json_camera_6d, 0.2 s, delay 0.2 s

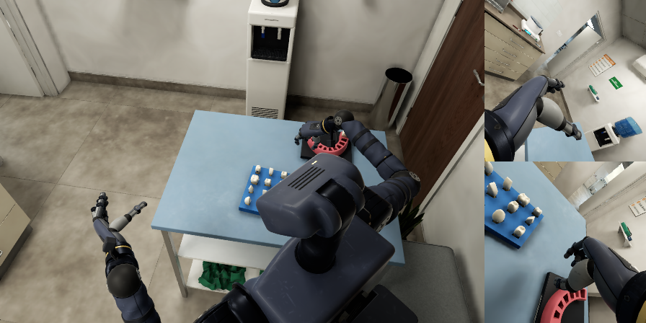R 261 -68 1441, -1 52 85, -94 -29 17, 32, tips 15 14 125, 15 79 126, 6 43 74, -10 40 66, -22 39 59. L -318 106 929, 25 -69 68, 97 16 -20, 96, tips 15 12 123, 21 -106 124, 4 -106 125, -13 -107 122, -28 -104 102. Base. Camera 1997, 1 -66 -75
{"right": {"position": [0.261, -0.068, 1.441], "rotation": [-0.335, 0.802, -0.494, -0.942, -0.291, 0.165], "gripper": 0.032, "thumb": [0.015, 0.014, 0.125], "index": [0.015, 0.079, 0.126], "middle": [0.006, 0.043, 0.074], "ring": [-0.010, 0.040, 0.066], "little": [-0.022, 0.039, 0.059]}, "left": {"position": [-0.318, 0.106, 0.929], "rotation": [-0.027, -0.706, -0.707, 0.968, 0.160, -0.196], "gripper": 0.096, "thumb": [0.015, 0.012, 0.123], "index": [0.021, -0.106, 0.124], "middle": [0.004, -0.106, 0.125], "ring": [-0.013, -0.107, 0.122], "little": [-0.028, -0.104, 0.102]}, "base": [0.000, 0.000, 0.000]}

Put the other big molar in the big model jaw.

{"right": {"position": [0.210, -0.043, 1.425], "rotation": [0.110, 0.850, -0.515, -0.993, 0.066, -0.103], "gripper": 0.032, "thumb": [0.015, 0.014, 0.125], "index": [0.015, 0.080, 0.126], "middle": [0.006, 0.044, 0.074], "ring": [-0.010, 0.040, 0.066], "little": [-0.022, 0.039, 0.059]}, "left": {"position": [-0.318, 0.106, 0.929], "rotation": [-0.027, -0.706, -0.708, 0.967, 0.160, -0.196], "gripper": 0.096, "thumb": [0.015, 0.012, 0.123], "index": [0.021, -0.106, 0.124], "middle": [0.004, -0.106, 0.125], "ring": [-0.013, -0.107, 0.122], "little": [-0.028, -0.104, 0.102]}, "base": [0.000, 0.000, 0.000]}
